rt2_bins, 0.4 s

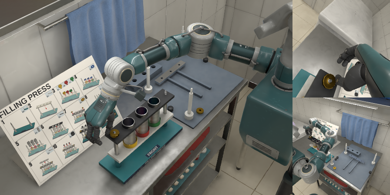R 453 357 203, 1 -1 -100, 2 100 -1, 29, tips 12 30 123, 24 74 126, 6 74 125, -10 40 66, -21 39 60. Base. Camera -121 808 1036, 48 -55 -68, -76 -65 -1

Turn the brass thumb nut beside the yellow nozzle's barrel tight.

0 121 110 128 128 128 128 133 129 126 128 128 128 128 128 128 128 128 128 128 128 128 128 128 128 128
